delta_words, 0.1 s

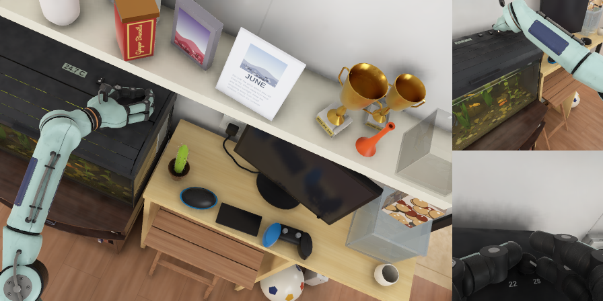R -21 1105 635, 66 39 65, 75 -26 -61, 9, tips 0 -17 175, 15 11 175, -15 19 178. L -525 981 262, 82 39 40, 47 -8 -88, 152, tips 0 92 177, 15 -91 178, -15 -91 178. Camera 2243, 18 90 40, 98 -19 0

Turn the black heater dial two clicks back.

R right 1 near 1 tipnear 1 ccw 6 tipleft 1 close 9t500508497i500500500m500489496 L right 0
